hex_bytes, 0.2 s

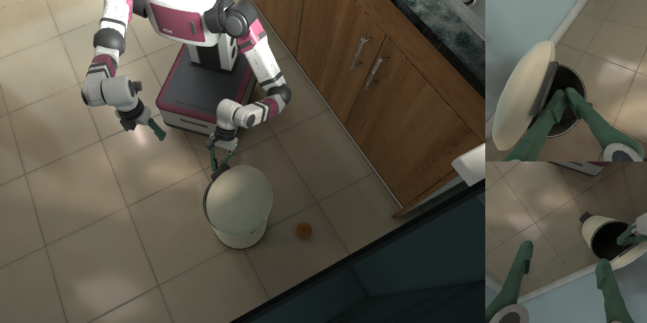R -333 932 505, 0 100 0, 95 0 -31, 100. L -131 1119 455, -24 74 -63, -94 -1 35, 0. Camera 1618, -4 92 39, 100 4 0

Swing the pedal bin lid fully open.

8008028008008007FF0009B26B874E8B36E8729FF4
